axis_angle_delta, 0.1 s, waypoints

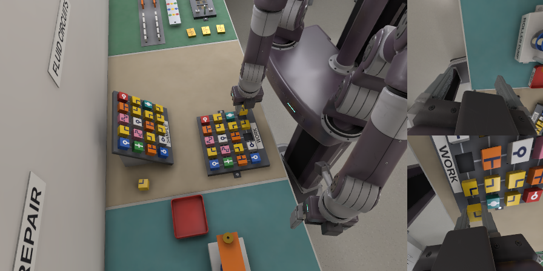R 244 -55 62, -3 -16 -99, 98 -17 0, 29. L 266 401 167, -1 -1 -100, 91 -42 0, 94. Base. Camera 572 498 868, -17 -52 -84, -94 34 -2

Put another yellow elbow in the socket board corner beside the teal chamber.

right position: 0.0 -0.1 0.0; rotation: 0.77 0.59 -0.25 0.1; gripper: 0.0
left position: 0.0 0.0 0.0
base: 0.0 0.0 0.0
